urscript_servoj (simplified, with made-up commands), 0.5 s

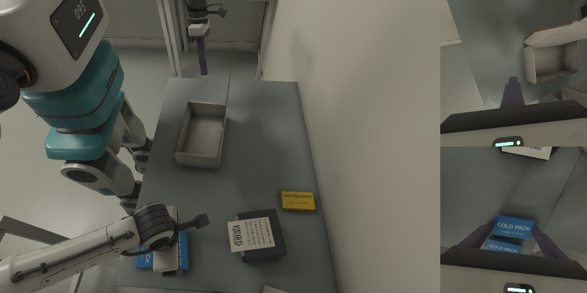R joints 28 80 -49 111 74 -74 20, 355 -422 33, 0 0 -100, 16 -99 0, 110. L joints 75 64 -82 122 -92 71 -129, 396 185 137, 7 -31 -95, -10 -95 31, 0. Torso joints 406. Base. Camera 474 -518 703, -1 54 -84, 100 3 0
right: servoj([0.4850, 1.4030, -0.8465, 1.9322, 1.2961, -1.2941, 0.3405])
right: rq_move(37)
left: servoj([1.3046, 1.1087, -1.4319, 2.1253, -1.6089, 1.2387, -2.2455])
left: rq_move(255)
set_torso([0.406])
set_base([0.000, 0.000, 0.0000])

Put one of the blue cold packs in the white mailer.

right: servoj([0.6717, 1.2954, -0.7342, 2.1149, 1.3651, -1.6437, 0.6080])
right: rq_move(42)
set_base([0.000, 0.000, 0.0001])
